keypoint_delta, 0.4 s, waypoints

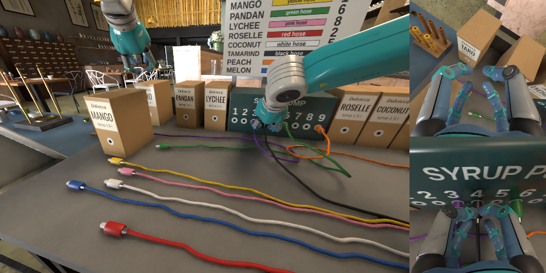R 202 182 458, 20 68 70, 55 52 -66, 17, tips 0 -9 119, 11 0 121, 0 22 122, -21 0 121. L -183 11 474, -12 66 74, 43 -64 64, 25, tips 0 19 123, 19 0 123, 0 -19 123, -20 0 124. Base. Head 4 27. Camera 247, 0 46 89, 100 0 0

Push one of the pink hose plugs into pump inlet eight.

R490477463497497504503504496t500491503i508500501m500497501r502500501 L500500500498503497502497503t500500500i500500500m500500500r500500500
